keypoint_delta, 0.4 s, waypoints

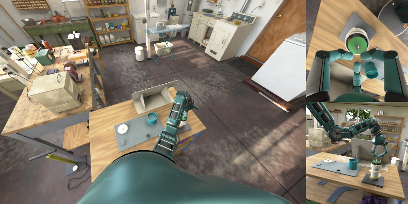R 231 675 429, 0 100 0, -88 0 -47, 21, tips 0 -19 136, 16 9 136, -16 9 137. Base. Camera 1713, 0 78 63, 100 0 0

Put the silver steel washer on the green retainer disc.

R499517500494500497506500502t500503499i496498498m505497497 B500500500
